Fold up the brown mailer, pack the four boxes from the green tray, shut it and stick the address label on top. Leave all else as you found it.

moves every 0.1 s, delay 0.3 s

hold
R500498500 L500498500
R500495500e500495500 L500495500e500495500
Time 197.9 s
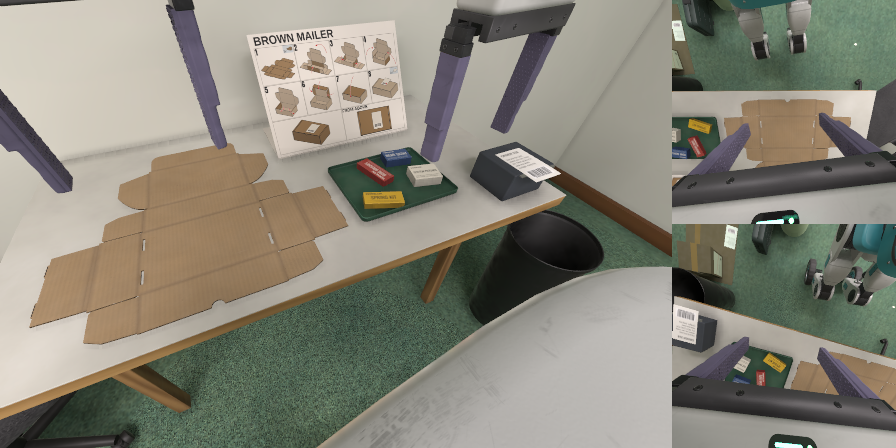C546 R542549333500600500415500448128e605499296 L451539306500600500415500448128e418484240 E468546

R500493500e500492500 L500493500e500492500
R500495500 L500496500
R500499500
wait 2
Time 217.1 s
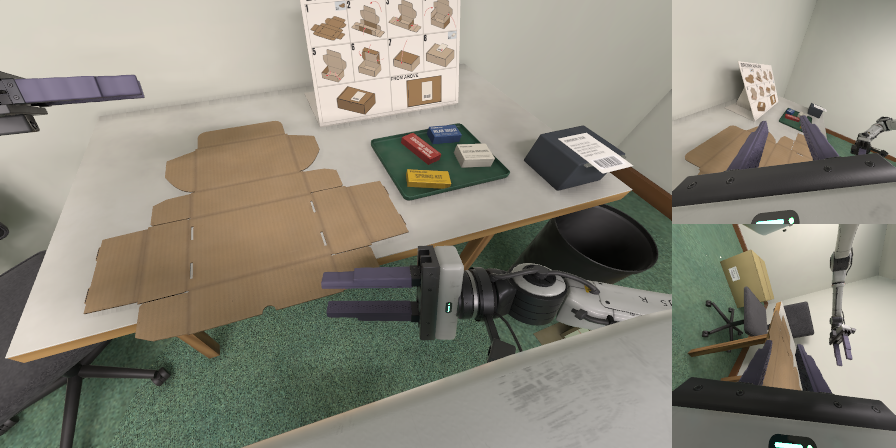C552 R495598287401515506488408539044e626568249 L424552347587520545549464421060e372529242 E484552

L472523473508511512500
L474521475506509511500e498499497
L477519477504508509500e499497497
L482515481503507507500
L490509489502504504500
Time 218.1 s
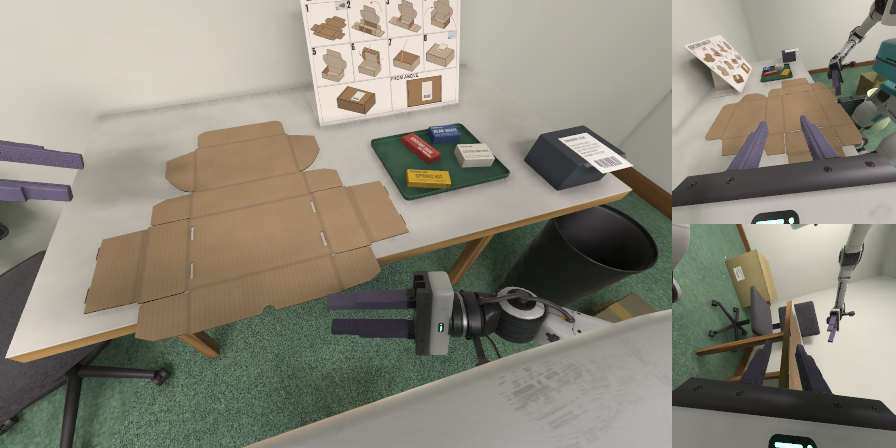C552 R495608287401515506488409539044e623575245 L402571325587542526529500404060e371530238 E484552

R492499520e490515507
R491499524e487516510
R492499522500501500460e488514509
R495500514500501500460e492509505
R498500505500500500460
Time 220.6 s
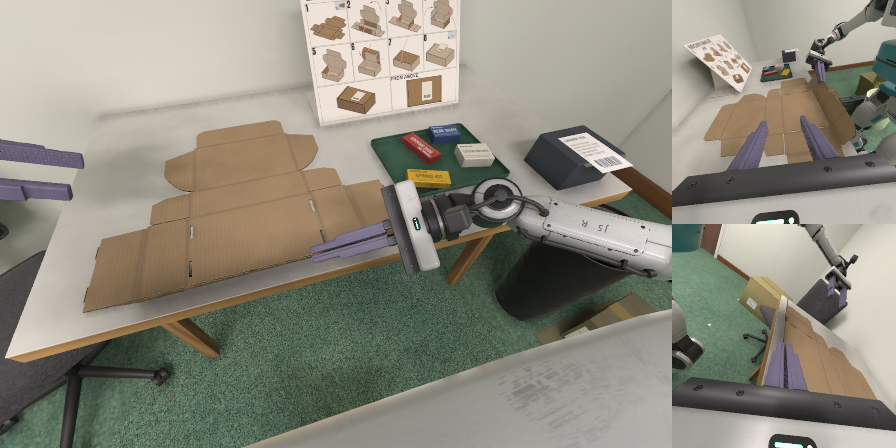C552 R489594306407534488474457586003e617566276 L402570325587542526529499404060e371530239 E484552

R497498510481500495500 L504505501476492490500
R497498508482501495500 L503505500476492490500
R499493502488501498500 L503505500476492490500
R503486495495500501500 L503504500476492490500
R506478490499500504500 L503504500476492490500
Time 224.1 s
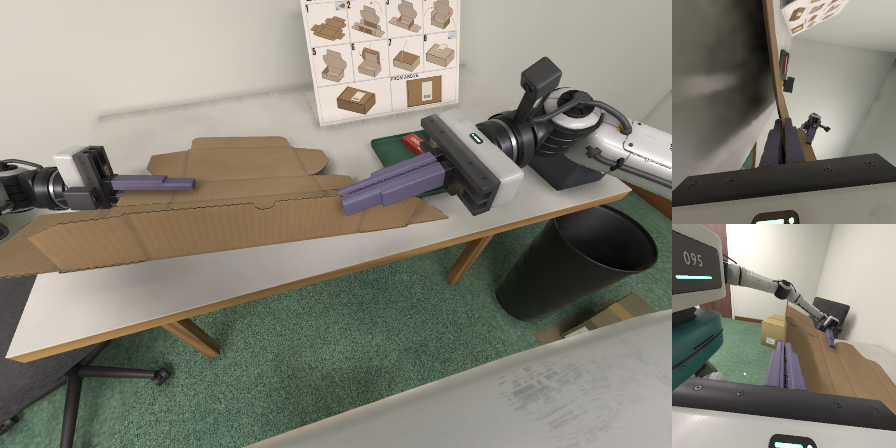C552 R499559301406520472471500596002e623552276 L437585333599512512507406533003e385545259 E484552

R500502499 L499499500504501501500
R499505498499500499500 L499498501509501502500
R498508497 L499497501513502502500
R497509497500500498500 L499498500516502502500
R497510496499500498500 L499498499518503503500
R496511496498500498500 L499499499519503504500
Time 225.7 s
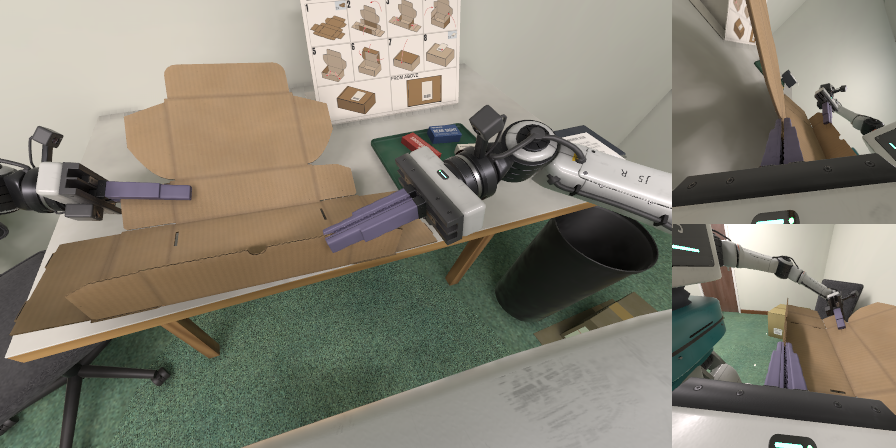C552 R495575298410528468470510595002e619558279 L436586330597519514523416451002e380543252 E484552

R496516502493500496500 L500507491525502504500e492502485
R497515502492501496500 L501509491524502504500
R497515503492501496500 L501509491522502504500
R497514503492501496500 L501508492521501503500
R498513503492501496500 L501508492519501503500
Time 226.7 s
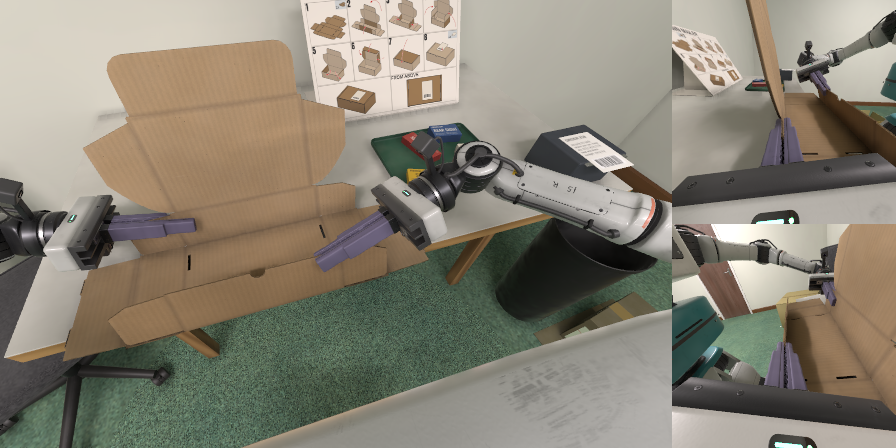C552 R491592300415534459473539588002e610566285 L438595321595519526529487405002e371549235 E484552

R500502501499501501500
L499502500
hold
hold
R500500500499500500500
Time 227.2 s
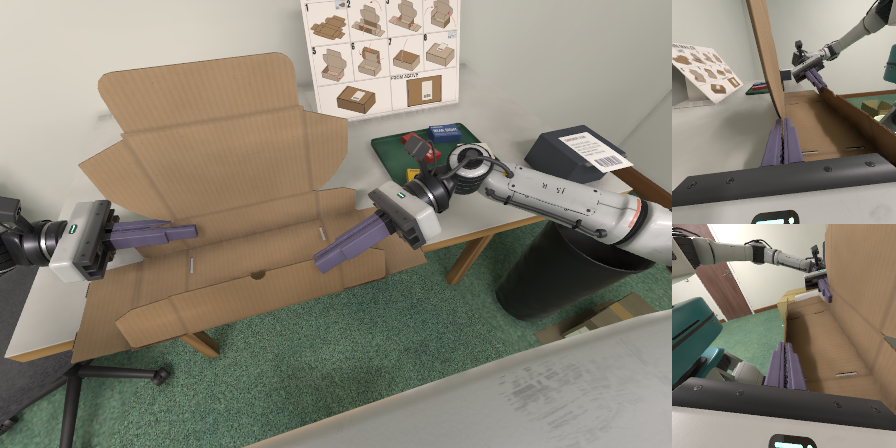C552 R491594300416534458474543587002e609567286 L438595320595518527529495404002e371550235 E484552

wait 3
R500500500500500500540
R500500500500500500540
R500500500500500500540
R500500500500500500540
hold
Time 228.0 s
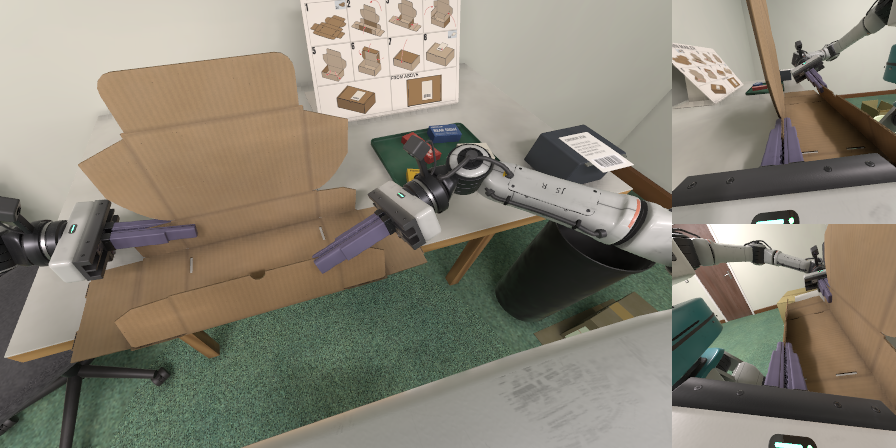C552 R490593300416534458474542587004e609567286 L438595320595518527529495404002e371550235 E484552

hold
R501497500504500501500
R505488497514500504500
R509480494522500507500
R510478494525500508500
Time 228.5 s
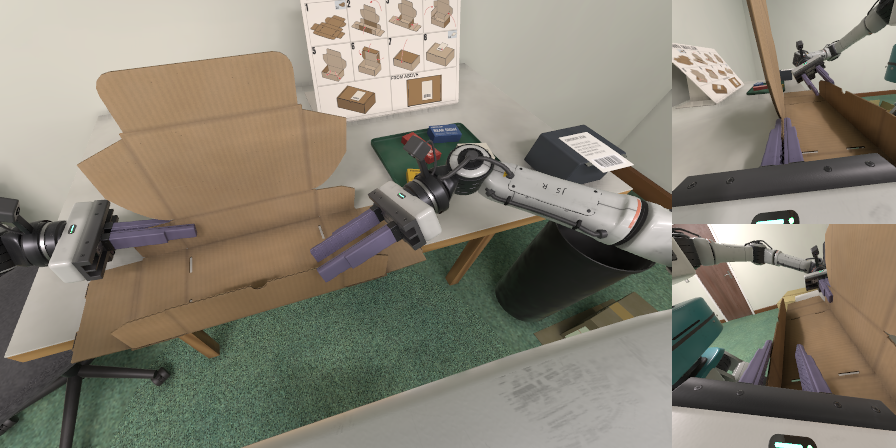C552 R491593300416534458473542587044e609567286 L437595320594518528529495404002e371550234 E484552

R512484502521500506500
R517499517513500503500
R521512531506500501500
R523519539502500499500
R524522541
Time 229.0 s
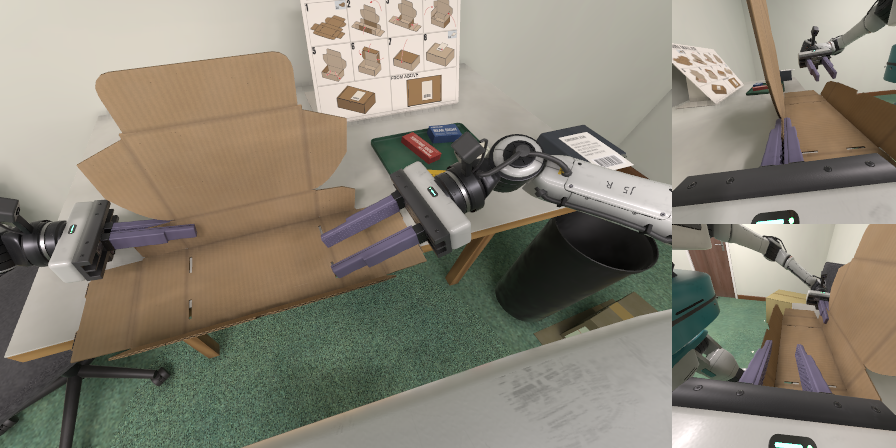C552 R496585300412538472471504596044e619559279 L438595320595517527529495404002e371550235 E484552

R525523543501500498500
R523522543501500498518
R517519544501500498500
R509516547
R497510550
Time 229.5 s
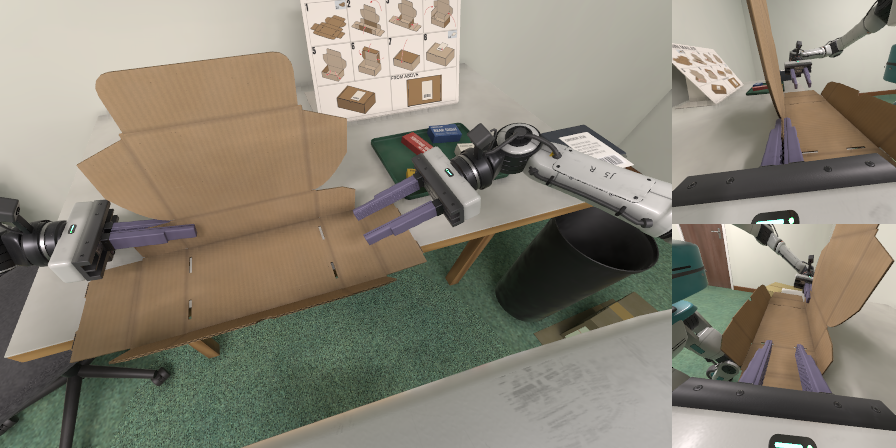C552 R511597324412540473471500596044e614563282 L437595320595517527529495404002e371550235 E484552

R487505550
R482503547
R477502536
R469501513
R469500491
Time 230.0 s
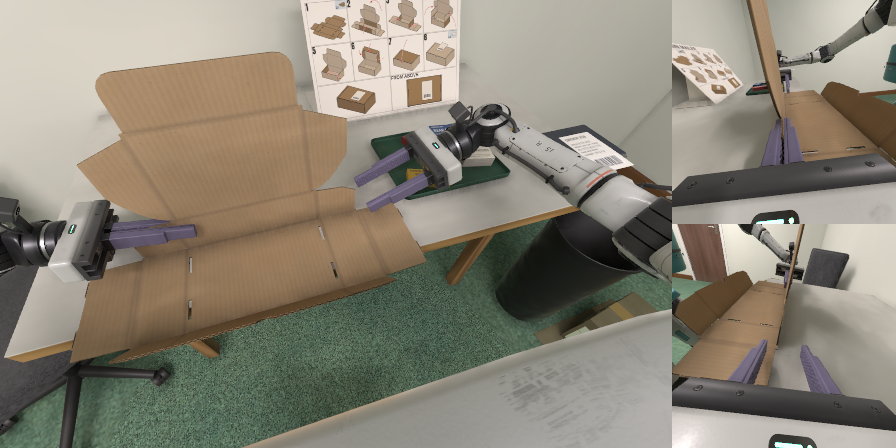C552 R510601348413541473470500596062e599568294 L438595320595517527529495404002e371550235 E484552

R483500477
R496500470
R498500468e526501483
R491500470
R483500473
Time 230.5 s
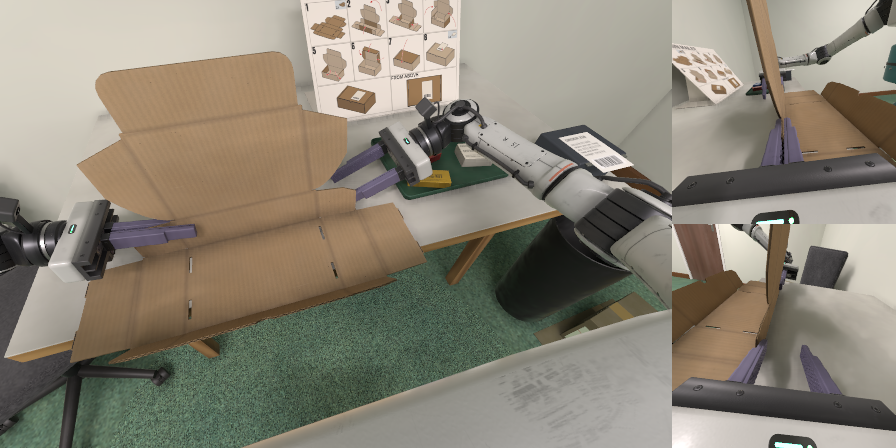C552 R498602345413542474471500596062e593570297 L438595320595517527528495404002e371550235 E484552

R477500479500500500482
R473500485
R471500491
R471500496
R476500499500500500500
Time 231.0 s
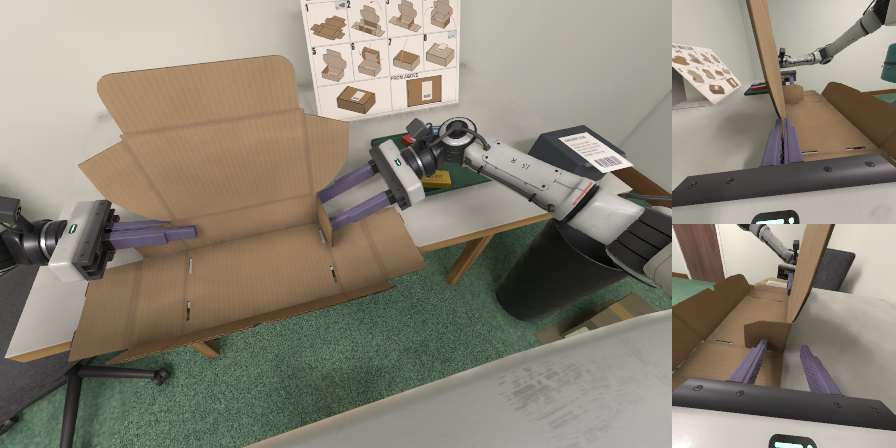C552 R489602333413542474472500596062e597571293 L438596320595518526528495404002e371550235 E484552

R488500500500500500460
R497500500500500500460
R500500501500501500477
R500500502500501500500
hold
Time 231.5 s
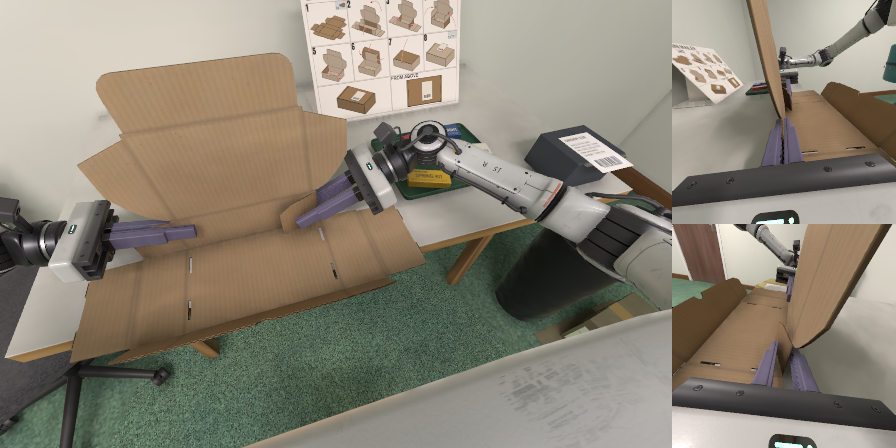C552 R479602331413542473471500596012e591573296 L438596320595517527528495404002e371550235 E484552

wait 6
R500500501501501500536
hold
hold
hold
hold
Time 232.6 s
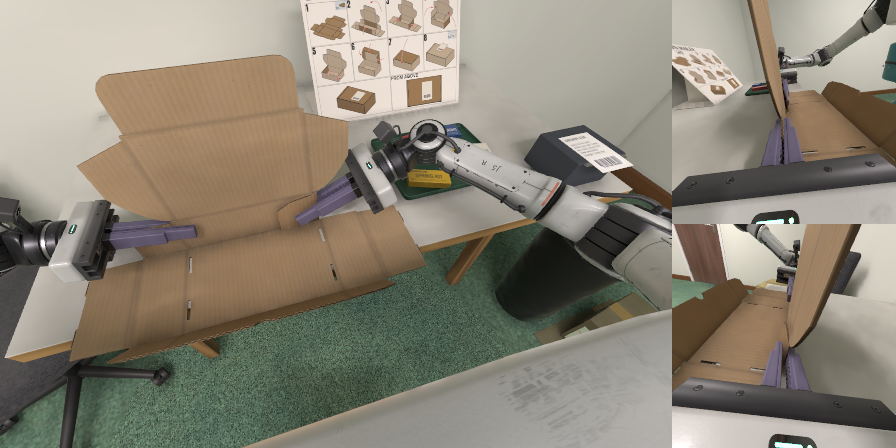C552 R479602331414542472470501595008e591573297 L438596320595517527528496404002e371550235 E484552

hold
R506500501
R523500503
R537498504500500501540
R542494505501500502540
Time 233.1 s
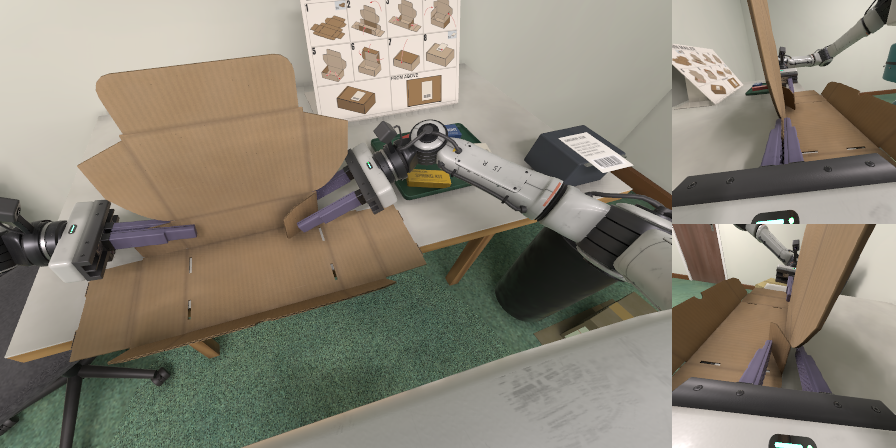C552 R479602331413542473471500596044e591573296 L437596320595517527528495404002e371550235 E484552

R538488499502500503540
R527479483505499507540
R516472468508498511540
R512470462509498512540
R511470461508498513540
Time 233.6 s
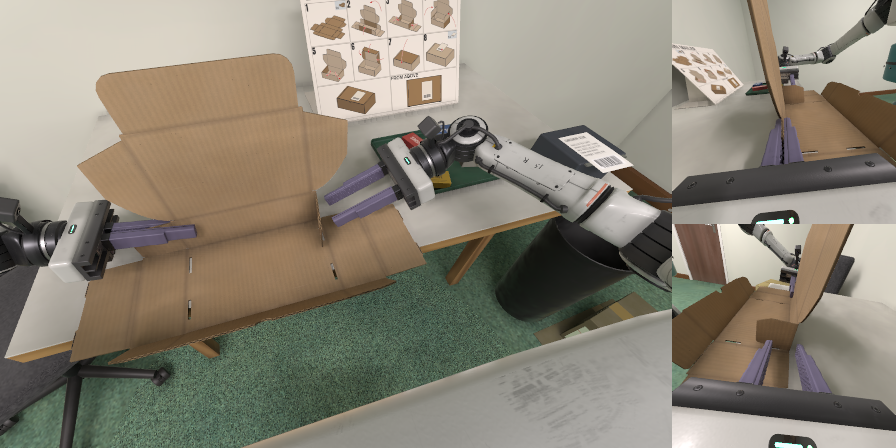C552 R497599332412540475471498596044e603569290 L437596320595517527528495404002e371550235 E484552

R509471460508498513540e528481472
R503476460507498511540
R493487461505498508532
R483499462502499505500
R475508463
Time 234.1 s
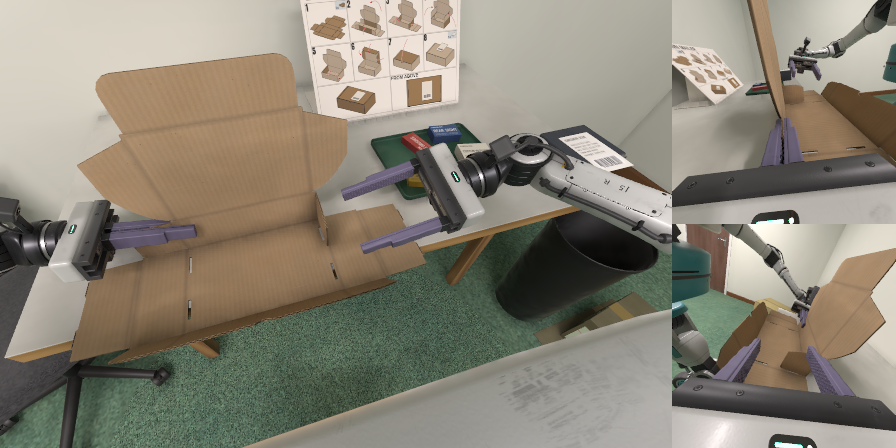C552 R505582310405523478472474592107e623559271 L437595320595517527528495404002e371550235 E484552

R473515467
R477523478500499500500
R483526492499499499500
R487520505496500498500
R489510516493500497500
